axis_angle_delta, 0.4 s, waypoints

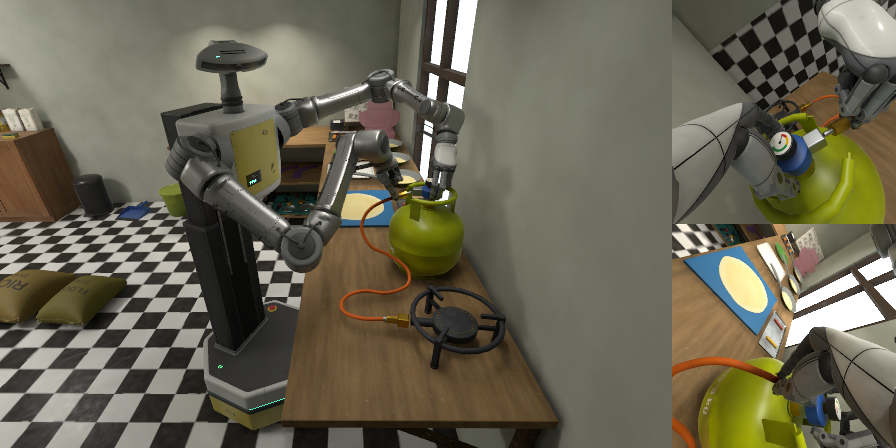R 552 129 282, 40 11 -91, -27 96 0, 0, tips 17 39 135, 18 61 137, 7 48 68, -11 46 61. L 665 177 295, -10 -3 -99, -31 95 0, 63, tips 12 -11 134, 25 -90 135, 7 -90 135, -11 -43 71. Base. Camera 816 -849 732, -38 79 -49, 90 43 -3

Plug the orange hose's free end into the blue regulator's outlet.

right position: 0.7 0.4 0.3; gripper: 0.0; thumb: 0.7 4.9 -3.0; index: 1.1 -5.3 -3.5; middle: 0.0 -0.1 0.0; ring: 0.0 -0.1 0.0
left position: 0.0 0.0 0.0; rotation: -0.88 -0.47 0.01 0.4; gripper: 6.3; thumb: 0.0 0.0 0.0; index: 0.0 0.0 0.0; middle: 0.0 0.0 0.0; ring: 0.0 0.0 0.0
base: 0.0 0.0 0.0
